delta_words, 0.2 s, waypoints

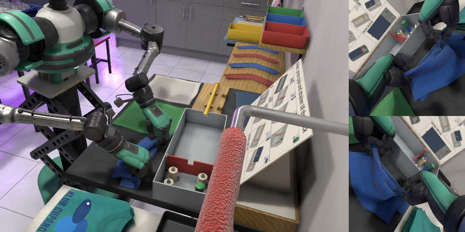R -85 635 598, -1 100 1, 100 1 3, 6, tips 16 34 125, 24 56 126, 7 55 125, -10 42 59, -22 40 54. L -36 632 750, 0 100 0, -78 0 62, 5, tips 16 -38 125, 24 -57 126, 6 -59 125, -10 -42 59, -21 -40 54. Base. Camera 664, 3 57 82, 100 -4 0

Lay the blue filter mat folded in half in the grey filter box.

R right 1 near 1 tipaway 0 close 6t500507498i499496499m500497499l500500500 L right 1 tipaway 0 close 5t500494498i499503499m500503499r500500499l500500500 B500500500
